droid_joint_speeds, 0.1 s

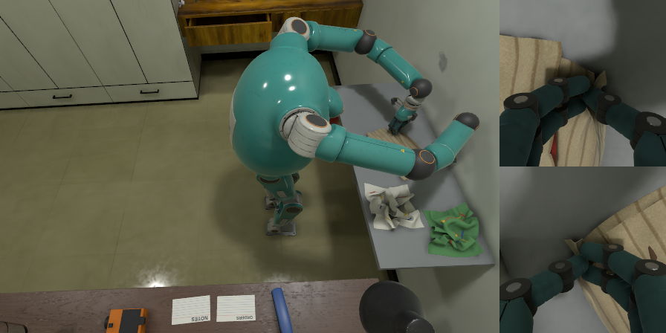R joints 81 34 -70 61 -99 83 45, 572 -135 853, -1 0 -100, -100 3 1, 0, tips 0 -4 142, 12 6 145, -12 5 145. L joints 78 30 -69 81 -104 86 91, 487 36 849, 0 -2 -100, 90 43 -1, 0, tips 0 9 145, 12 -2 145, -12 -3 147. Torso joints 483. Base. Camera -124 -741 1840, -3 53 -85, 100 -2 -5

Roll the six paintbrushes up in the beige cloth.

[0.00, 0.00, 0.00, 0.00, 0.00, 0.00, 0.00, 1.00, 0.000, 0.000, 0.000, 0.000, 0.000, 0.000, 0.000, 0.000, 0.000, 0.02, 0.01, 0.01, -0.07, 0.02, -0.02, -0.19, 1.00, 0.000, 0.000, 0.000, 0.000, 0.000, 0.000, 0.000, 0.000, 0.000, 0.000, 0.000, 0.000, 0.00]
